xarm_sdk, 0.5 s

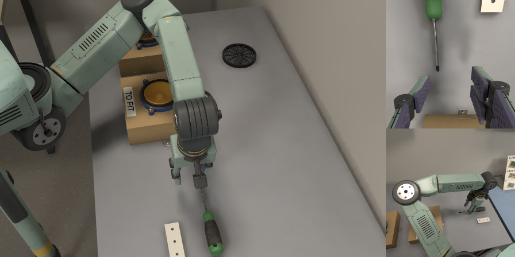R 449 -280 98, 11 19 -98, -88 47 -1, 52. Base. Camera 124 -688 873, 40 50 -77, 78 -63 0
arm.set_servo_cartesian([448.6, -279.8, 97.7, -179.5, 12.4, -117.7])
arm.set_gripper_position(370)
base.move(0.0, 0.0, 0.0)

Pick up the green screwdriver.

arm.set_servo_cartesian([418.4, -386.6, 70.9, -179.9, 15.8, -117.9])
base.move(0.0, 0.1, 0.0)
